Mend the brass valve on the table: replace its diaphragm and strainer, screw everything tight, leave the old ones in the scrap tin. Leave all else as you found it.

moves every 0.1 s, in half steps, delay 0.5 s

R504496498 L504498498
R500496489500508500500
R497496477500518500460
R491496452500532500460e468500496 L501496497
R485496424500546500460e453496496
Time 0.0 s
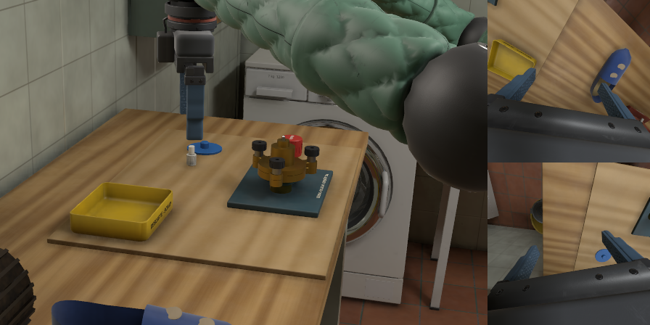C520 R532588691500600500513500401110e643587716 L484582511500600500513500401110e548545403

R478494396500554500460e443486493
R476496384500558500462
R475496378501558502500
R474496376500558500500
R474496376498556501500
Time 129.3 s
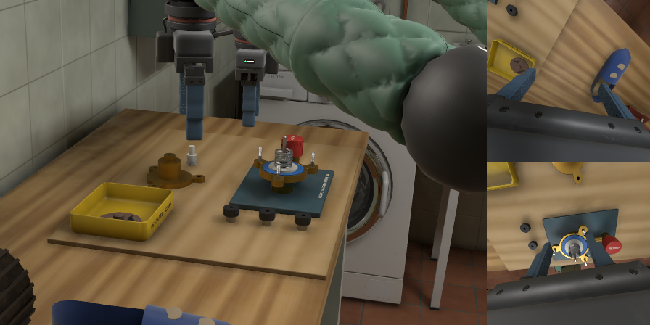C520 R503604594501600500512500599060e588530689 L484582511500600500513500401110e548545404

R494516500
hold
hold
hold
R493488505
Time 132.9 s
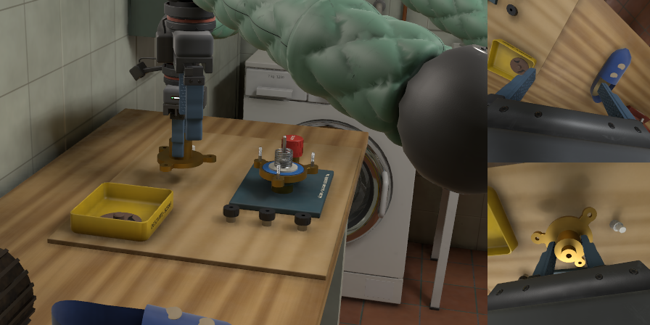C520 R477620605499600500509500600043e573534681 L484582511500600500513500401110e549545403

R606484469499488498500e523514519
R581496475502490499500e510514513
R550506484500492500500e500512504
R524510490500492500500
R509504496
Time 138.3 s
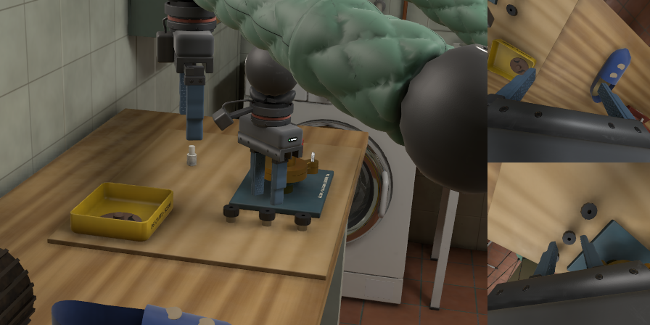C520 R513627559500600500441500581041e562526667 L484582511500600500513500401110e548545404

hold
hold
R504522498
R506544498e474528489
R506546498
R504530498500500500460
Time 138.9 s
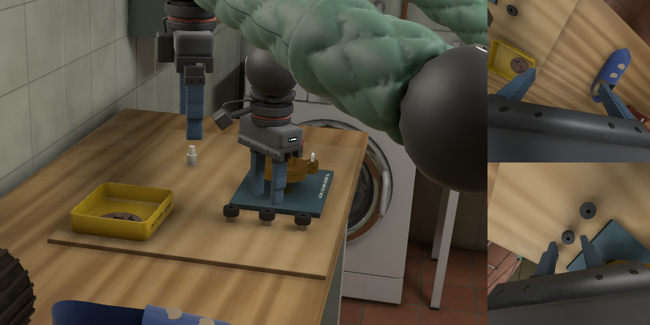C520 R513627560500600500441500581041e562526667 L484582511500600500513500401110e548545404

hold
hold
R504496498
R502496499
R502484499
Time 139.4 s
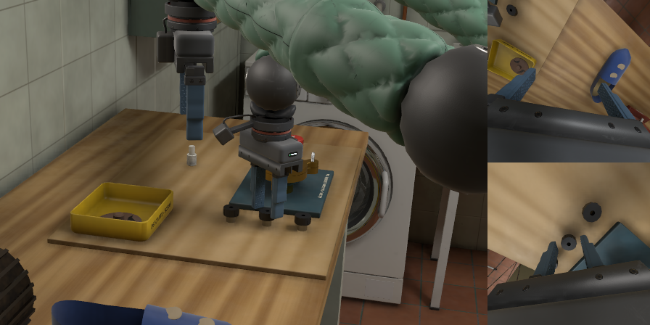C520 R513634560500600500441500581041e560529666 L484582511500600500513500401110e548545404

R503464501500498500500
R506438510500496500500
R511422526500496500500
R517412551500496500500
R521414571500494500500e566514565
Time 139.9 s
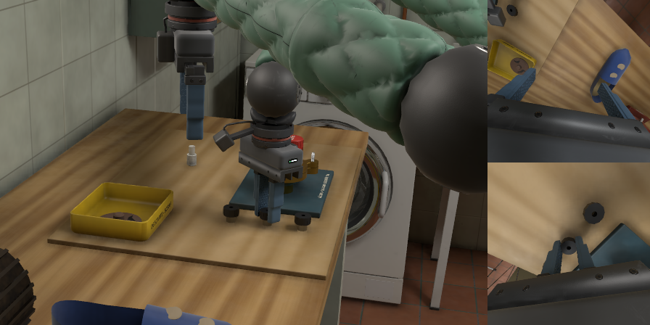C520 R513635560500600500441500581024e559529666 L484582511500600500513500401110e548545404

R522436573
R517460562502496499500
R512488538
R506502515502496499500
R503506503
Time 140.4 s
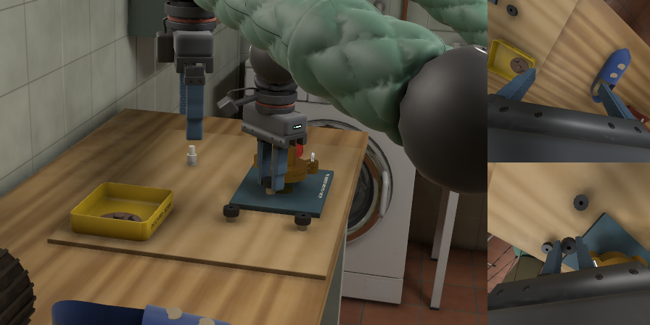C520 R515620565499600500439500579024e569526674 L484582511500600500513500401110e548545404

hold
hold
hold
R504514498500496500500
R501528497500492500500
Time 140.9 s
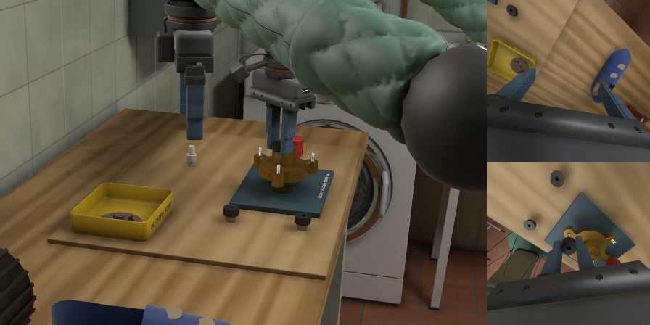C520 R518612579500600500436500577024e581531685 L484582511500600500513500401110e548545403

R501530497500492500500
R501518497
R504508498
hold
hold
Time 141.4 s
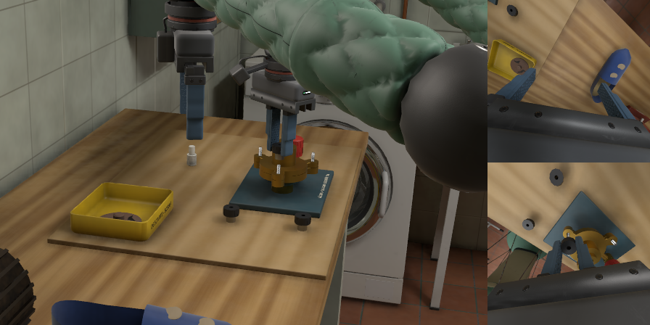C520 R518613579500600500436500577024e581531686 L484582511500600500513500401110e548545404

hold
R502496499
hold
hold
hold
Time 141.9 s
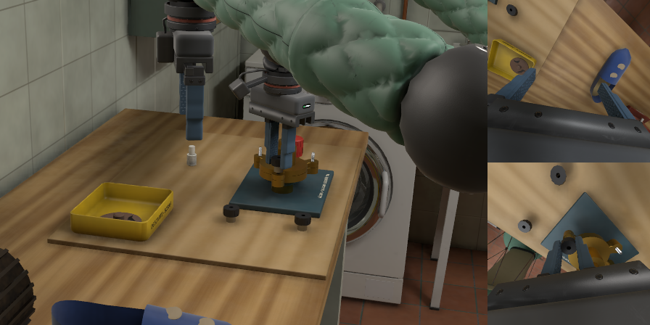C520 R518619579500600500433500574024e579533685 L484582511500600500513500401110e548545404

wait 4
R504498498500546500500
R504498500500590500500
R504498500500614500500e495482487
R504498500500616500500
R504498498500618500500
R504498498500622500500e492476482
R504498498500620500500
R504498498500618500500
R504498498500618500500
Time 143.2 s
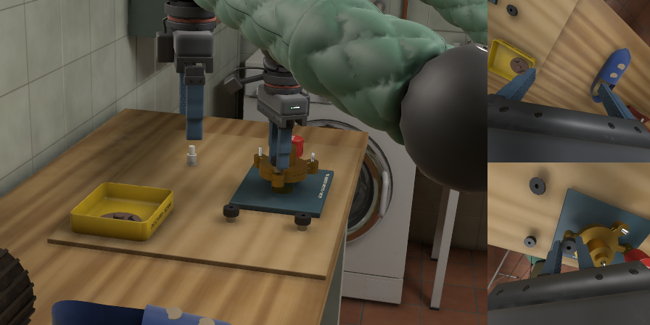C520 R518619579500600500477500597024e580530684 L484582511500600500513500401110e548545404

R504498498500620500500e493472479
R504498498500618500500
R504498498500620500500
R504498498500620500500
R504498498500620500500
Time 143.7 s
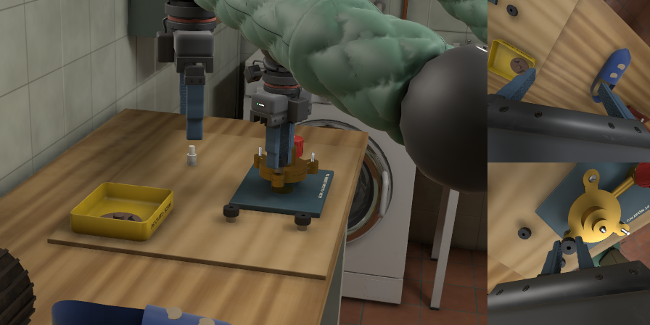C520 R518619579500600500573500568024e581523681 L484582511500600500513500401110e548545404

R502498499500616500500
R502498499500616500500
R502498499500620500500
R502498499500620500500
R502496499500622500500
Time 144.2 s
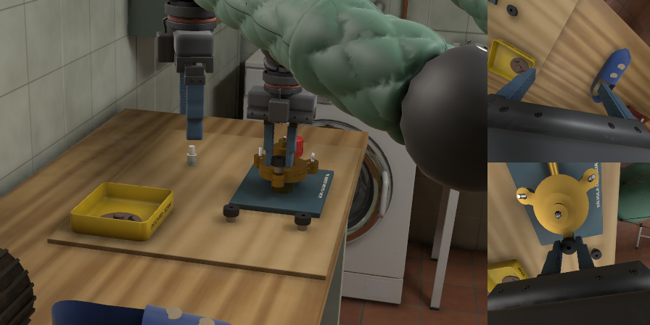C520 R518619579500600500595500469024e583513676 L484582511500600500513500401110e548545404

R502496499500624500500
R502496499500624500500
R502496499500624500500
R502496499500622500500
R502496499502620499500e491452426
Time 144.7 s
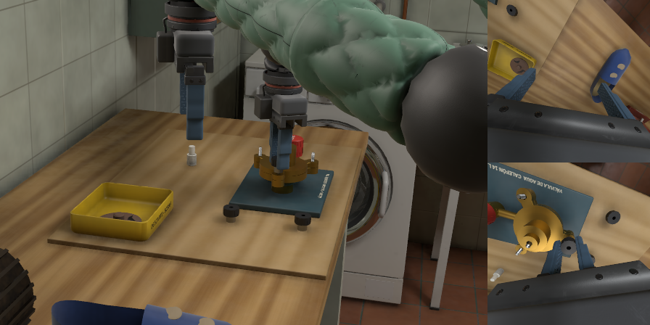C520 R518619579500600500520500402024e585500667 L484582511500600500513500401110e548545404

R502496499502606499510e486478456
R503496501502528499500
R503496501500442500500
R502498499500388500500
R502498499500376500500
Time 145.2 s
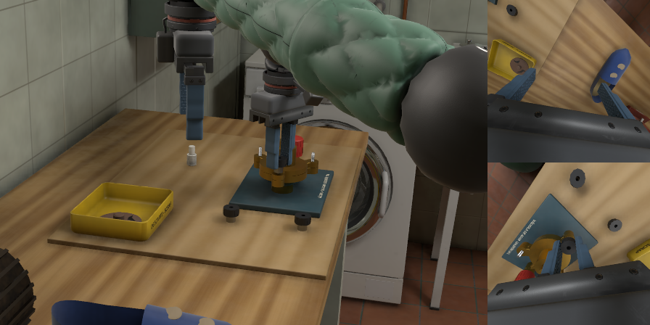C520 R518619579500600499422499438024e588485651 L484582511500600500513500401110e548545404

R503496497501374502500
R503496497500378500500
R503496497500376500500
R502498499500376500500
R504498498500376500500
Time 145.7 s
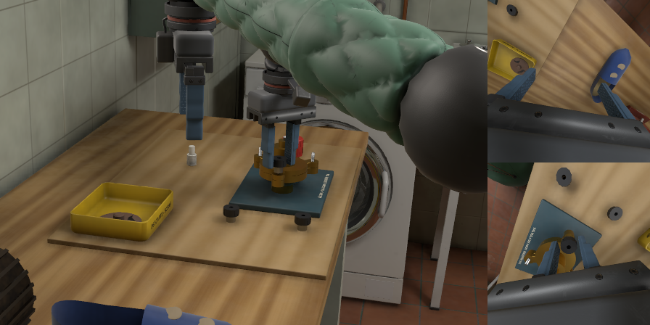C520 R518619579500600500420500439034e587489656 L484582511500600500513500401110e548545404

R504498498500382500500
R503498497500380500500
R501496497500380500500
R501496497501382502500
R502496499501382502500
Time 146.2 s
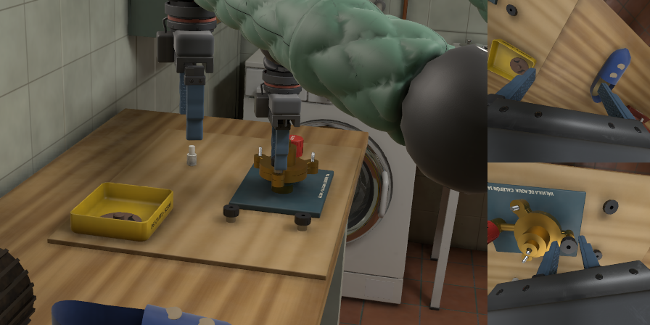C520 R518619579500600500520500402034e584506671 L484582511500600500513500401110e548545404

R504498498500382500500
R504498498500382500500
R504498498500380500500e482538510
R502496499500380500500
R502498499500382500500
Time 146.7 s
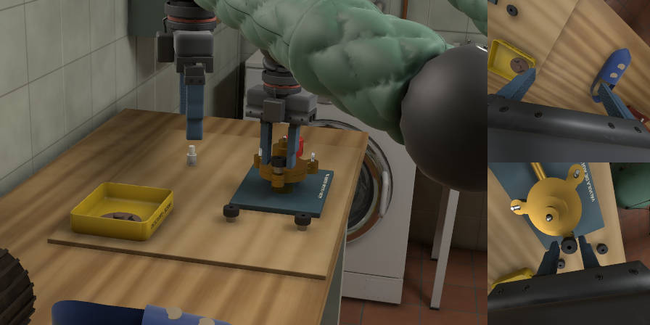C520 R518619579500600500595500469034e582517678 L484582511500600500513500401110e548545404

R501496497500380500500
R503496497500380500500e485530506
R504496498500380500500
R504498498500384500500
R502496499500380500500e486524504
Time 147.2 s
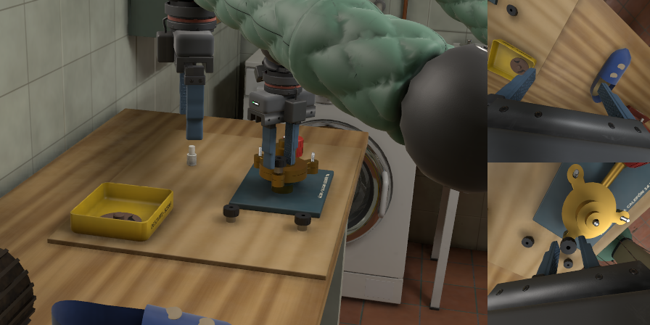C520 R518619579500600500574500567034e581526682 L484582511500600500513500401110e548545404

R502496499500402500483
R502498499500482500500
R503498497500568500500
R501496497501612502500e493484488
R502496499501618502500
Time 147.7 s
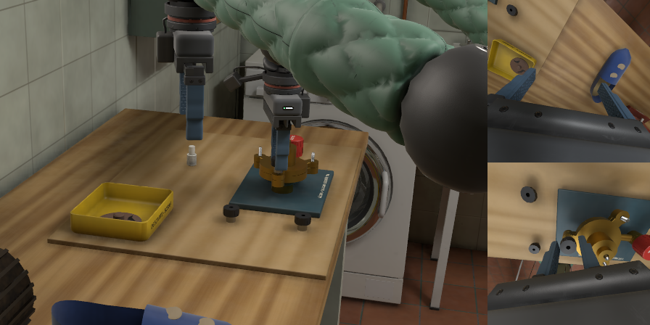C520 R518619579500600500478500598034e580532685 L484582511500600500513500401110e548545404

R502496499500620500500
R502496499500618500490e492478482
R502496499500618500500
R502496499500620500500
R502496499500620500500e493472479
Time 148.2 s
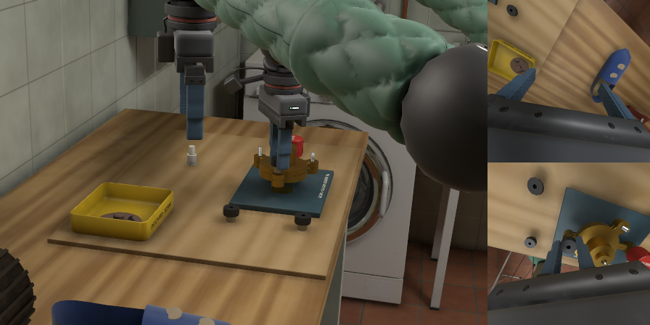C520 R519619579500600500481500598025e579532685 L484582511500600500513500401110e548545404

R502496499500618500500
R502496499500618500500e493472479
R503496501502618499500
R503496501502618499500
R503496501502620499500e493466473
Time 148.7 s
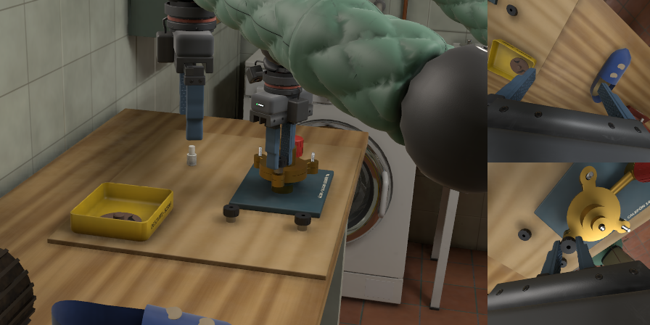C520 R518619579500600500576500565025e581525682 L484582511500600500513500401110e548545404

R503496501500620500500
R503496501500620500500
R504496500502618499500
R504496500502620499500
R504496500500620500500
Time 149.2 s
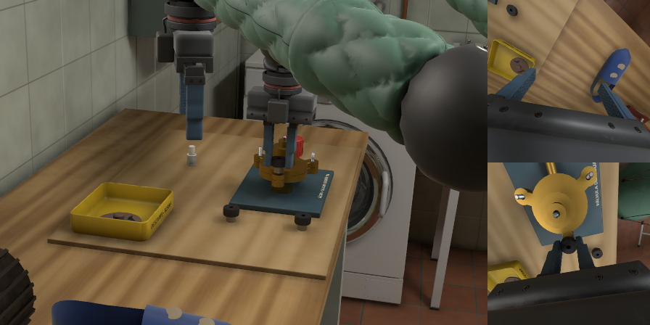C520 R518619579500600500594500466025e582517678 L484582511500600500513500401110e548545404

R504498500499622498500
R504498500499624498500
R504496498500622500500
R504496498500626500500
R504496498500624500500
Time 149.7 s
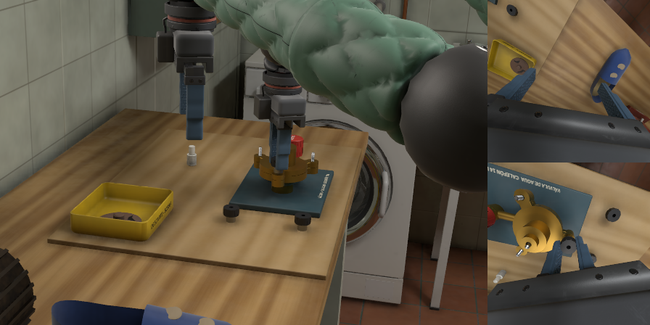C520 R518619579499600500516500401025e584506671 L484582511500600500513500401110e548545404

R504496498502612499500
R504496498502566499500
hold
R504496498500504500500
hold
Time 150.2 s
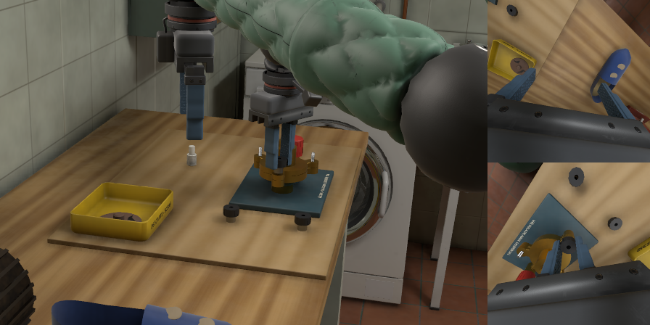C520 R518619579500600500420499440025e586490658 L484582511500600500513500401110e548545404

hold
R504496498500450500510e477534527
R504496498500400500509
R504498498500376500500
R503498501500374500500
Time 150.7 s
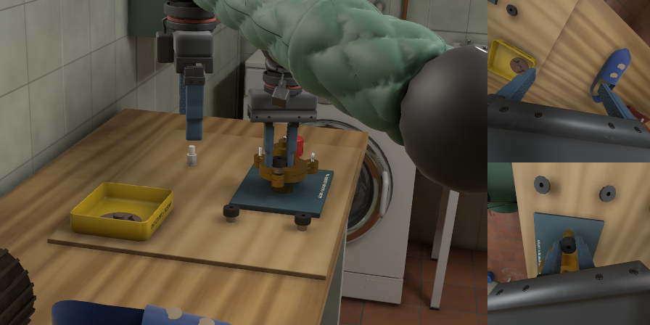C520 R518619579500600500401500488025e588482648 L484582511500600500513500401110e548545404

R502498499500374500500
R501496497500376500500
R501498497502378499500
R501496497502382499500
R503498497500380500500
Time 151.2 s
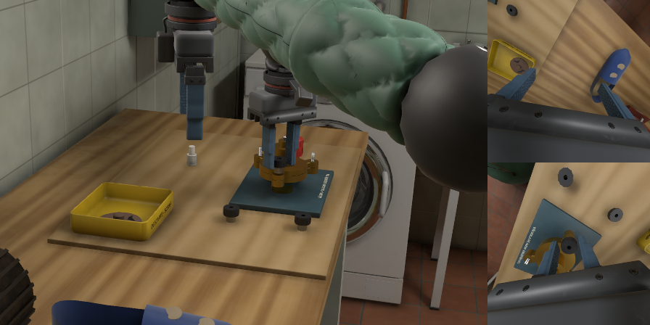C520 R519619579500600500422500438035e586491659 L484582511500600500513500401110e548544404

R504498498500380500500
R504498500500382500500
R502496499500382500500
R501496497500380500500
R503498497500380500500
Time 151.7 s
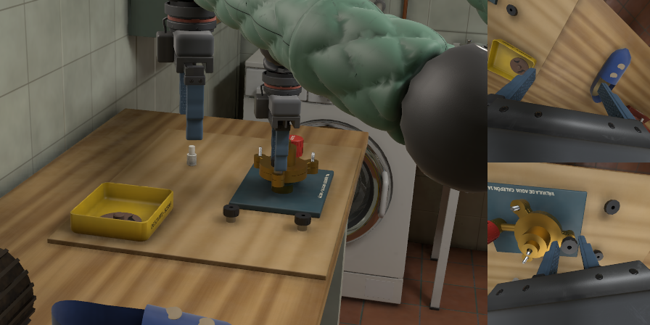C520 R518619579500600500519500402034e583507672 L484582511500600500513500401110e548545404

R504498498500380500500
R502496499500380500500e486538514
R502496499500382500500
R504498498500382500500
R503496497500382500500
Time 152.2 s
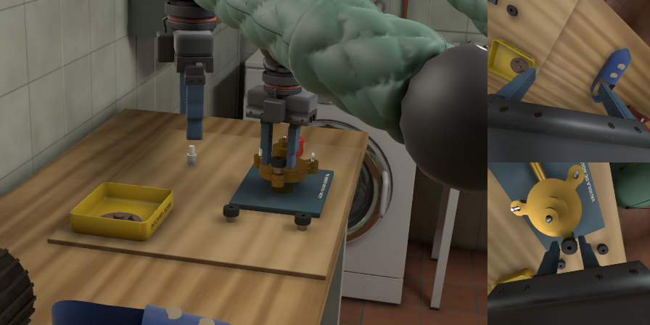C520 R518619579500600500595500468034e582518679 L484582511500600500513500401110e548545404

R503496497500382500500e483534507
R501496497500384500500
R502498499500380500500
R502498499498382501500
R504496498498382501500e489526505
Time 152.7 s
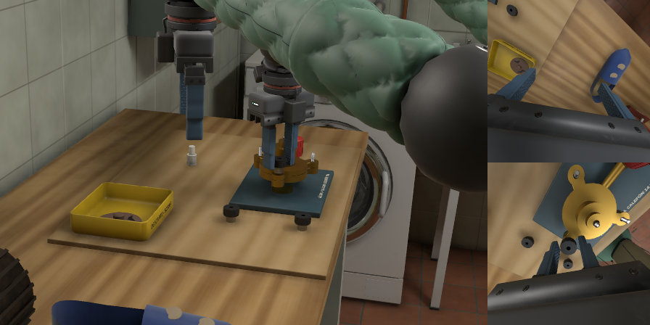C520 R518619579500600500573500568034e581526682 L484582511500600500513500401110e548545404

R504496498500402500484
R502496499500484500500
R501498497500566500500e491490489
R501498497501612502500
R502498499501620502500e491484484
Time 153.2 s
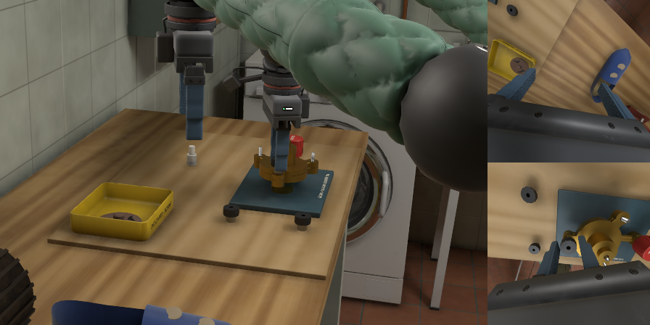C520 R518619579500600500478500597034e579532685 L484582511500600500513500401110e548545404

R502498499500622500500
R500498500500622500500
R500498500500620500490
R500498500500620500500e492476482
R501498502500620500500
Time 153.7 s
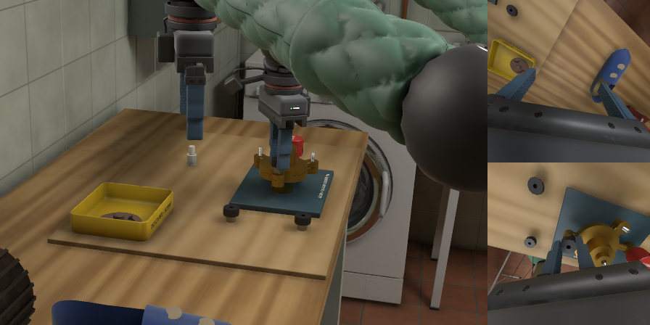C520 R519619579500600500480500598025e580532685 L484582511500600500513500401110e548545404

R501498502500620500500e495476483
R503498501502620499500
R503498501502620499500
R503498501502620499500e492468475
R503498501502622499500
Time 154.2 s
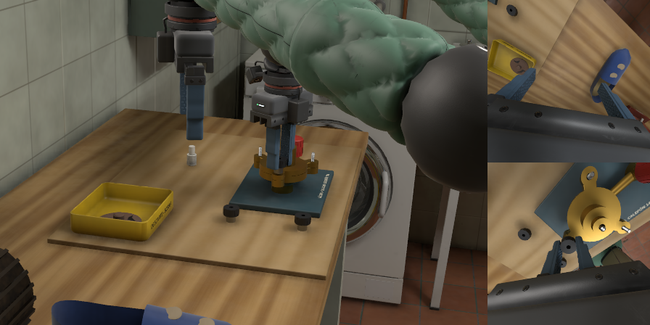C520 R519619579500600500576500566025e581526683 L484582511500600500513500401110e548545404

R503498501502620499500
R503498501502620499500
R504498500500620500500
R504498500500620500500
R504498500499620498500
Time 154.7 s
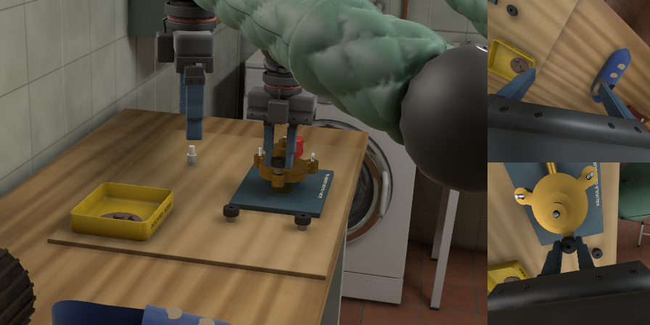C520 R518619579500600499597500477025e582518679 L484582511500600500513500401110e548545404

R504498500499620498500
R504498500499622498500
R504498500500624500500
R504498498502626499500
R504498498502624499500
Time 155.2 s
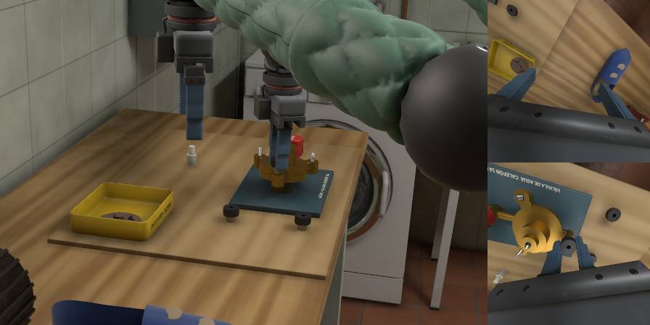C520 R518619579499600500516500401025e584506671 L484582511500600500513500401110e548545404

R504498498500598500510
R504498498500510500500
R504498498502424499500
R503498501500382500500
R503496501500376500500
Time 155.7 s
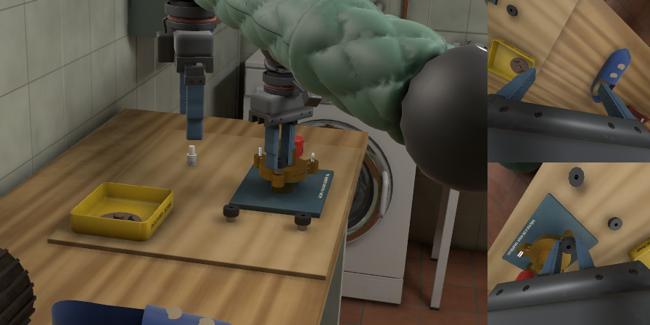C520 R518619579500600500421500439025e586491659 L484582511500600500513500401110e548545404

R504496498500374500500
R504496494500374500500
R502496495500376500500
R501496497500378500500
R502496499500380500500
